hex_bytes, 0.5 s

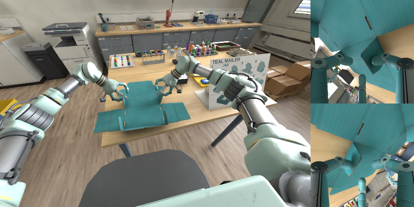R 21 439 515, -61 79 -10, -78 -61 -13, 45, tips 0 -31 132, 26 15 132, -27 15 132. L -182 440 480, 61 79 10, -78 61 -13, 46, tips 0 31 133, 26 -16 133, -27 -16 133. Base. Head -11 46. Camera 511, 0 72 69, 100 0 0

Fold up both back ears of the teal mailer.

8008D98A1800800800ACF80080080080080080080080080080278E841800800800ACF800800800800800800800800800800800800800800
